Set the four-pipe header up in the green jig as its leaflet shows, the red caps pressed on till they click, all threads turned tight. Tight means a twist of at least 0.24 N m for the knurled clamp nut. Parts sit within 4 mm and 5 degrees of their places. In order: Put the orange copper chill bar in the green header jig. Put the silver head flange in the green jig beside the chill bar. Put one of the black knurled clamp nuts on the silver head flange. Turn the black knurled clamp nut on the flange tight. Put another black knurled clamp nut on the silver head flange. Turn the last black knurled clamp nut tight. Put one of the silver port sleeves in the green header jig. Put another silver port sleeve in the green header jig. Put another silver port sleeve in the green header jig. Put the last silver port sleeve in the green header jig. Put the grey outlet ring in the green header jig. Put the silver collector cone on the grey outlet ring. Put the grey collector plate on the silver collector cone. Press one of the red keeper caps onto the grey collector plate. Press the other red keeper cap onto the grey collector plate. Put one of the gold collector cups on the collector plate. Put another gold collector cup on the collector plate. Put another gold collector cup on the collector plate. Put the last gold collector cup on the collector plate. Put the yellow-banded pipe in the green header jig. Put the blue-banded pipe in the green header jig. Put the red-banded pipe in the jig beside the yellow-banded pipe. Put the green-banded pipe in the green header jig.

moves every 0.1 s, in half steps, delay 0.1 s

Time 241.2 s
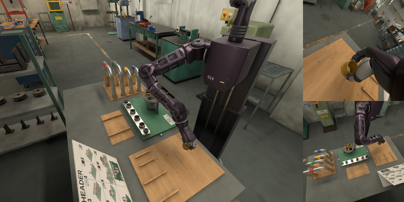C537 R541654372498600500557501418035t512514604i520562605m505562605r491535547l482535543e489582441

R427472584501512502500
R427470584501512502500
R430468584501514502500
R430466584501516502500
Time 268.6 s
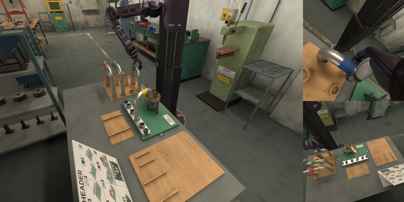C537 R464632553477597488585526545036t513512604i517561605m503561605r490562602l477567592e425527561

Ri500495500m500495500r500495500
Ri500495500m500495500r500495500l500495500
Ri500495500m500495500r500495500l500495500
Ri500495500m500499500r500495500l500495500
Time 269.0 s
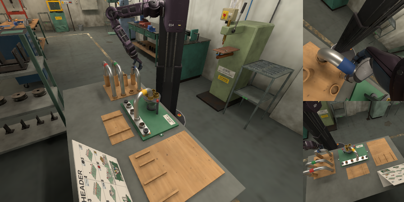C537 R464632553477597488585526545033t513510605i517555605m503556606r490556602l477561592e425527561

Rt500506499i500498499m500499499r500494500l500491500
Rt501516498i500496498m501497498r500499499
R502494499t501525496i500492497m501495498r500497499
R503468501t502526495i500490497m500494498r501496498
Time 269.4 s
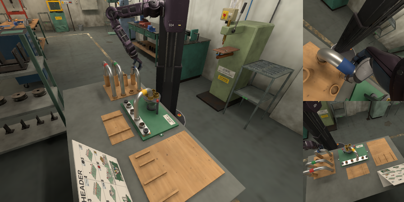C537 R464632553477597488585526545030t513511604i517554605m503554605r489554603l477552592e425527561

R505436497500504500500i500487496m500492497l500498500
R508420479500516500500t501524494i500486495m500491497
R509424454500528500500i499485495
R509438428500538500500r500497499
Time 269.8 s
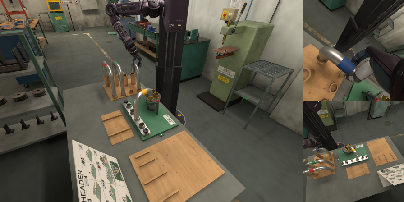C537 R464621551477597490588525540029t514513605i518555605m503555605r490554602l477550592e425519569

R512452410500542500500
R512470400500542500500
R512482395501542502500
R510490396501542502500t498523494
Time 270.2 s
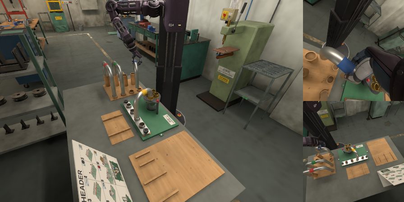C537 R466613534475597497596525514029t514514605i517555605m503555606r490554602l477549592e425520566

R511492398498542501500
R511492398498540501500
R511490398498540501500
R510490396500542500500
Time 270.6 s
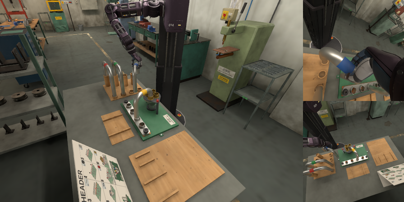C537 R467612514475597504596526488029t514513605i517554605m503555606r490554602l477549592e425525555

R511492398500542500500e511514439
R511496398498542501500
R511500398498542501500
R511506401498542501500
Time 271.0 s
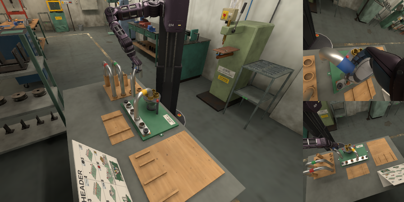C537 R469611494477597512588526461029t513513605i517554605m503555606r490554602l477549592e428529542

R511510401498540501500
R510514399498540501500
R509518402498540501500
R511520408498540501500
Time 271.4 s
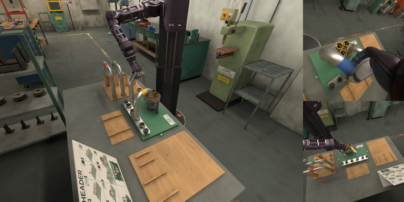C537 R471614475481597518574526438029t513513605i517554605m503555606r490554602l477549592e434534529

R509520421499536503500e538518440
R507512451498522501500t498524494m501491496
R504502481498508501500
hold
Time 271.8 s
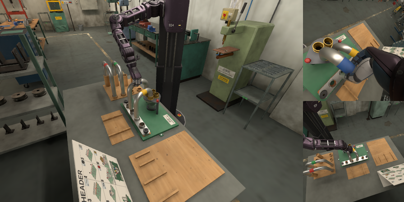C537 R472618461485597521560526425029t513513605i517554605m503555605r489554602l477549592e440536521

hold
hold
R501496502
R503496501
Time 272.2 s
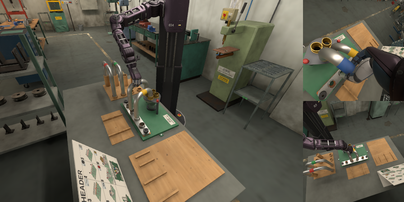C537 R472618462485597521560526425029t513513605i517554605m504555605r489554602l477549592e440536521

R511500498
R517504494497498499500
R516506495
R509508499
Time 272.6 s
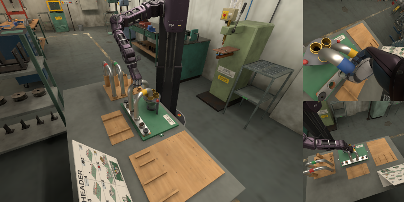C537 R473619461485597520561525425029t513513605i517554605m504555605r489554602l477549592e441537520

R504508502500500500500
R502506503
R502502503
hold
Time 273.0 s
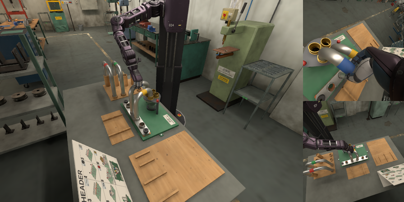C537 R474621460485597520561525425029t513513605i517554605m504555605r489554602l477549592e441539520

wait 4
R502494503
R503494505
hold
R502494503
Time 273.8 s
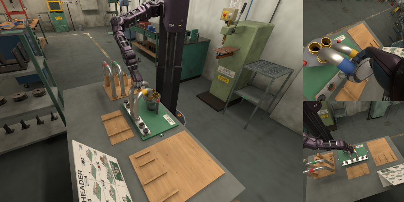C537 R474621461485597520561525425029t513513605i517554605m504555605r489554602l477549592e441538520

hold
hold
R504510502
R504524502
R502530503
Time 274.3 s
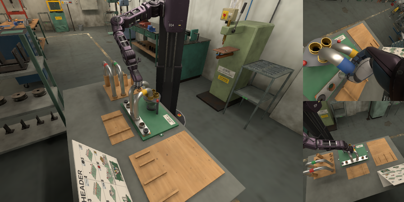C537 R474623461485597520561525425029t513513605i517554605m504555605r489554602l477549592e442540520

R502528503t499518496i500490497m500493497r500497499
R504518502t500506499i500496499m500498499r500499500
R504508502t500499500i500501500m500501500r500501500l500501500
R504500502t500497500i500503500m500503500r500504500l500504500
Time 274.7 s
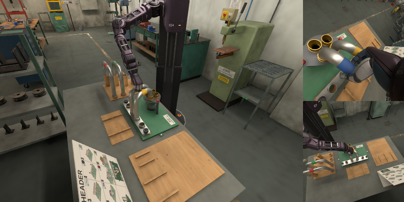C537 R474628461485597520561524425030t513512604i517555606m504555605r489554602l477549592e443542519

Rt500496500i500505500m500505500r500505500l500506500
Rt500490499i500517499m500516499r500514500l500520500
R501492502t500495500i500514500m500517499r500513500
R501456502t499500500i500509500m500516499l500512500
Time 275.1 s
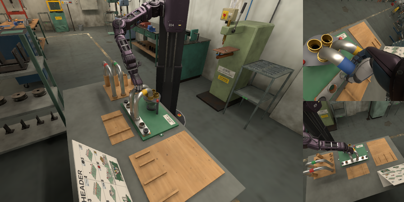C537 R474628461485597520561524425048t513505604i517566605m504565605r489564603l476563592e443542519

R500418504500498500500t500503500i501502500m500506499r500505500l501506499
R487408520500486500500m500499500
R469420541500474500500m500496501l500503500
R449444561500464500500
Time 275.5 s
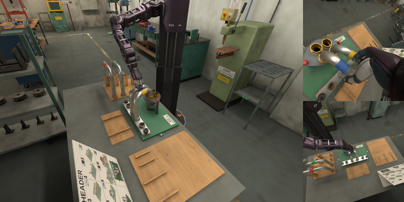C537 R472614463484597518565524428053t513507604i518571605m504574604r489571603l477572591e437534525

R437460576500460500500
R429478583502458499500
R427488586503458501500
R427496586501456502500
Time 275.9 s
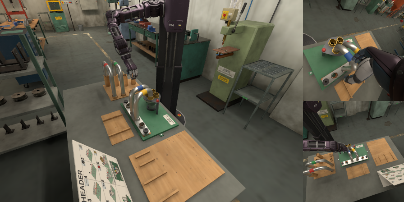C537 R459607477480597513582524448051t513507604i518571605m504571605r489572603l477573592e429529539

R429496585500458500500
R427496586500458500500
R427496586501458502500
R427496586501458502500
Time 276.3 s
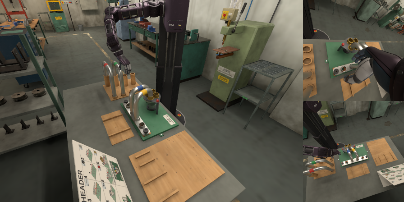C537 R445607493476597507593525472051t513507604i518571605m504571605r489572603l477573592e426525552

R426496585501458502500
R427496584500458500500
R427498584500458500500
R427500584501458502500
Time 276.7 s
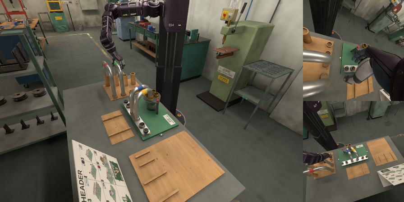C537 R430606509475597499597525499051t513507604i518571605m504571605r489572603l477573592e425520562

R426502585501458502500
R426504582501458502500
R428506581501460502500
R432506576501462502500
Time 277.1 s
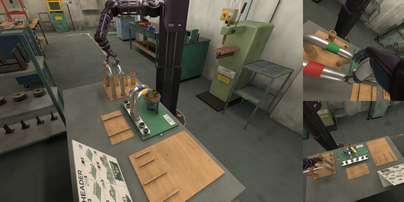C537 R415607525476597493593526526051t513507604i518571605m504571605r489572603l477573592e425517568

R443504567501466502500
R466502540500478500500
hold
hold
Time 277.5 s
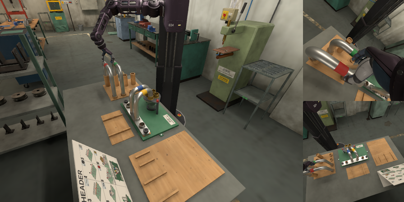C537 R405608537478597488586525544051t513507604i518571605m504571605r489572603l477573592e425516570

hold
hold
R502498499
R513490501501498502500
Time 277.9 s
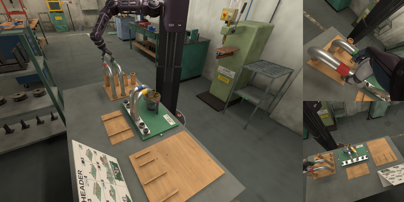C537 R405608536477597488586526544051t513507604i518571605m504571605r489572603l477573592e425516570

R531474504501494502500
R554472511498490501500
R575486514500486500500
R581506515500486500500
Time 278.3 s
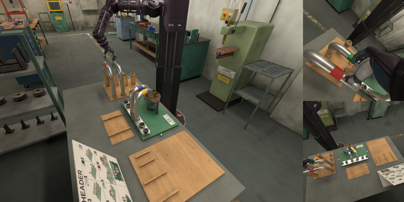C537 R414604538477596487583527549051t513507604i518571605m504571605r489572603l477573592e426512575

R570522510500488500500
R546524506500492500500
R524516501
hold
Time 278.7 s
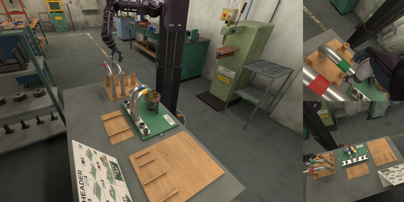C537 R424608540477596485580527554051t513507604i518571605m504571605r489572603l477573592e426511575

hold
R503498501
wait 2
R502500496
hold
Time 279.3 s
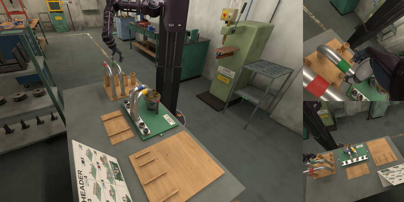C537 R424608540478596485580527554051t513507604i518571605m504571605r489572603l477573592e426511575

R502500496
hold
hold
R504524500
R506548501500502500500t500506500i500495500m500495500r500495500l500496500
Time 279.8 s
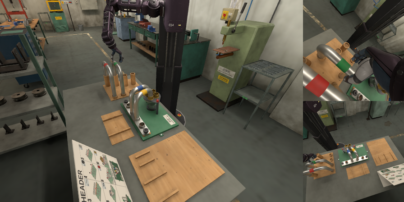C537 R424609540478596485580527554051t513507604i518571605m504571605r489572603l477573592e426512574

R506554501
R503542501t500506500i500495500m500495500r500495500l500496500
R503524498500500500500t500504500i500495500m500495500r500495500l500496500
R503510501t500504500i500495500m500495500r500495500l500496500
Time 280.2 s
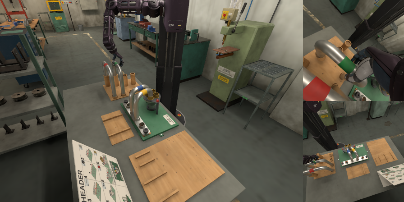C537 R424618540478596486581526553039t513513604i518565605m504565605r489566603l477568592e425517569

R504502500t500504500i500495500m500495500r500494500l500496500
Ri500495500m500495500r500494500l500496500
Rt500498500i500495500m500494500r500494500l500496500
Ri500499500m500495500r500494500l500496500
